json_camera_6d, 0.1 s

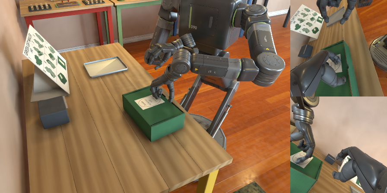R 39 -154 1063, -61 79 12, -60 -36 -71, 41, tips 15 19 125, 24 75 126, 7 75 126, -10 40 66, -22 39 59. L 83 4 983, 11 85 51, 77 25 -58, 51, tips 15 -13 124, 24 -79 125, 6 -79 125, -10 -40 66, -21 -39 60. Base. Camera 1463, -1 -81 -59
{"right": {"position": [0.039, -0.154, 1.063], "rotation": [0.518, 0.504, -0.691, -0.603, -0.357, -0.713], "gripper": 0.041, "thumb": [0.015, 0.019, 0.125], "index": [0.024, 0.075, 0.126], "middle": [0.007, 0.075, 0.126], "ring": [-0.010, 0.040, 0.066], "little": [-0.022, 0.039, 0.059]}, "left": {"position": [0.083, 0.004, 0.983], "rotation": [0.626, -0.459, 0.630, 0.772, 0.254, -0.582], "gripper": 0.051, "thumb": [0.015, -0.013, 0.124], "index": [0.024, -0.079, 0.125], "middle": [0.006, -0.079, 0.125], "ring": [-0.010, -0.040, 0.066], "little": [-0.021, -0.039, 0.060]}, "base": [0.000, 0.000, 0.000]}

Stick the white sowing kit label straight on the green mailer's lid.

{"right": {"position": [0.039, -0.154, 1.063], "rotation": [0.518, 0.505, -0.690, -0.604, -0.356, -0.713], "gripper": 0.041, "thumb": [0.015, 0.019, 0.125], "index": [0.024, 0.075, 0.126], "middle": [0.007, 0.075, 0.126], "ring": [-0.010, 0.040, 0.066], "little": [-0.021, 0.039, 0.059]}, "left": {"position": [0.084, -0.001, 0.979], "rotation": [0.626, -0.462, 0.628, 0.771, 0.249, -0.586], "gripper": 0.053, "thumb": [0.015, -0.014, 0.124], "index": [0.024, -0.081, 0.126], "middle": [0.006, -0.080, 0.125], "ring": [-0.011, -0.040, 0.066], "little": [-0.021, -0.039, 0.060]}, "base": [0.000, 0.000, 0.000]}
